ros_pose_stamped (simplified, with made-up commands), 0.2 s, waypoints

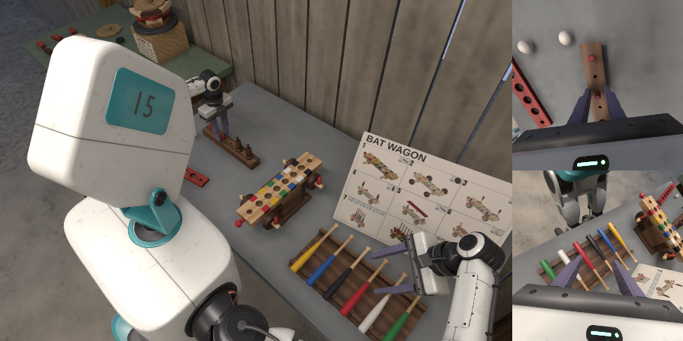R 414 -319 151, -23 53 -82, 70 68 24, 73. L 545 454 53, 0 0 -100, 100 -1 0, 33. Base. Camera 2 -402 987, 41 50 -76, 71 -70 -9
right_pose: {position: {x: 0.4138, y: -0.3192, z: 0.1515}, orientation: {x: -0.339, y: -0.891, z: -0.214, w: 0.212}}
right_gripper: {position: 0.0735}
left_pose: {position: {x: 0.5454, y: 0.4535, z: 0.0528}, orientation: {x: 0.711, y: 0.703, z: -0.002, w: 0.002}}
left_gripper: {position: 0.0330}
base: {forward: 0.0000, left: 0.0000, turn_left: 0.000}

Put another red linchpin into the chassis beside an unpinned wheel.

right_pose: {position: {x: 0.4138, y: -0.3183, z: 0.1512}, orientation: {x: -0.340, y: -0.890, z: -0.214, w: 0.213}}
left_pose: {position: {x: 0.5452, y: 0.4537, z: 0.0523}, orientation: {x: 0.710, y: 0.704, z: 0.003, w: -0.002}}
